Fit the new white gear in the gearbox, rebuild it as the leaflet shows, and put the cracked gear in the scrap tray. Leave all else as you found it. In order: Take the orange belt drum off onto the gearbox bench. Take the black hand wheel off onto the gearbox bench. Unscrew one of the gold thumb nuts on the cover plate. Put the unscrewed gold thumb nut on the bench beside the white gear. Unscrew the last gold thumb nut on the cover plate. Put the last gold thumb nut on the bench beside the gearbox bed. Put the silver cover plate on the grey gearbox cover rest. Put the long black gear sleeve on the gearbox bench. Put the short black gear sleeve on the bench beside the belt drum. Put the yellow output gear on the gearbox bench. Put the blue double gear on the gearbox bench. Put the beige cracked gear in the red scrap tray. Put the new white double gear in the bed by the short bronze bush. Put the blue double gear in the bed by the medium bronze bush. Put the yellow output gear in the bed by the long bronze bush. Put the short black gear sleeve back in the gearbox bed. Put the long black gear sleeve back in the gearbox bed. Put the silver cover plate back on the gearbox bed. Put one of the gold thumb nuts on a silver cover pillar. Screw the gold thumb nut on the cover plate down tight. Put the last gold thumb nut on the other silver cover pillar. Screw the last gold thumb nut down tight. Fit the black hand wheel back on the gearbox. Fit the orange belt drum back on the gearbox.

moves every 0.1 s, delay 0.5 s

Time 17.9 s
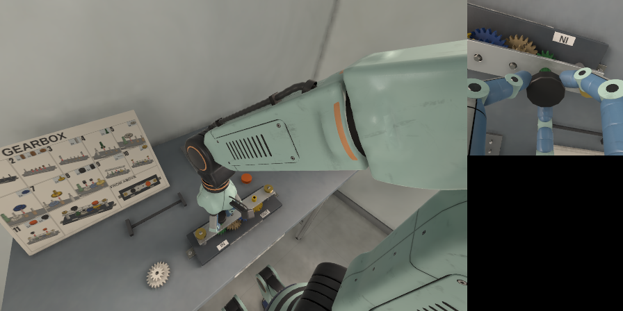C543 R486615312499600500406499466034t500475646i522513646m478512646e540507262

R490526549
R490527547
R492527540
R494525530
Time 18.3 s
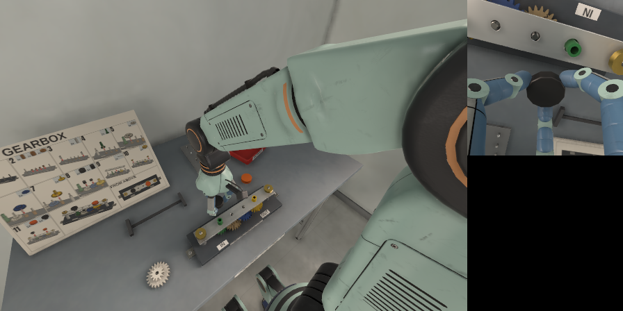C543 R483617326500600499406499466034t500475646i522513646m478512646e533507268

R497521517
R498515507
R499508501i464477473m536481474
R500504500
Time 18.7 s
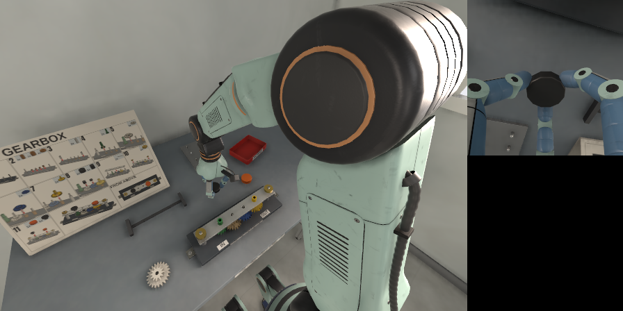C543 R480628347500600498406499466034t500475645i522513646m478512646e520513287

hold
hold
R500500500
hold
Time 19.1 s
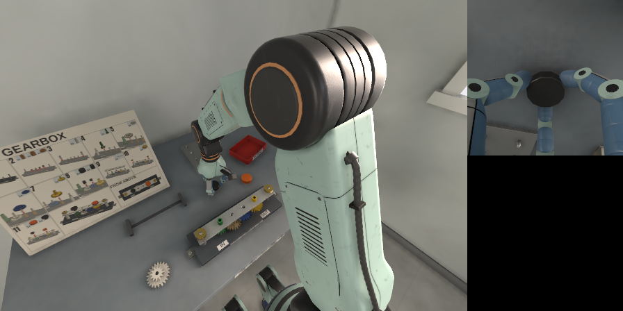C543 R478636353500600499406499466034t500475645i522513646m478512646e515518296

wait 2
Rt500525488i468481479m531483480
R500501500t500511496i485491494m514492494
Rt500499500i501500500m499500500
R500502499t500497500i502501500m498501500
